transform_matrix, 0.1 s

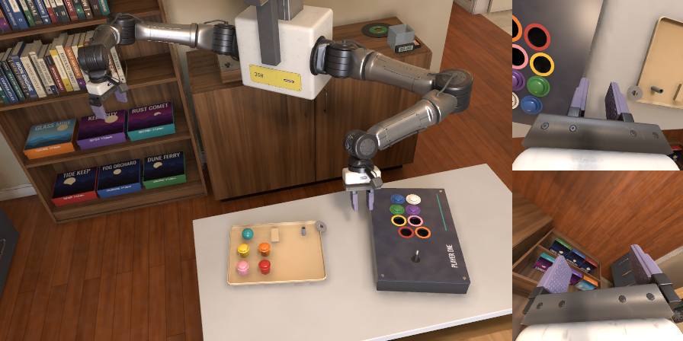R 534 -360 1090, 1 2 -100, 100 7 2, 94. L 467 470 926, 37 22 -90, 52 -86 1, 30. Base. Camera 1331 727 1860, -62 -43 -66, -49 86 -10
right matrix: -0.073 0.997 0.014 0.534 0.997 0.073 0.016 -0.360 0.015 0.015 -1.000 1.090; gripper: 0.094
left matrix: 0.771 0.517 0.371 0.467 0.470 -0.856 0.217 0.470 0.430 0.006 -0.903 0.926; gripper: 0.030
base: 0.000 0.000 0.000

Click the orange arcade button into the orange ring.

left matrix: 0.799 0.464 0.383 0.507 0.422 -0.886 0.194 0.431 0.430 0.006 -0.903 0.923
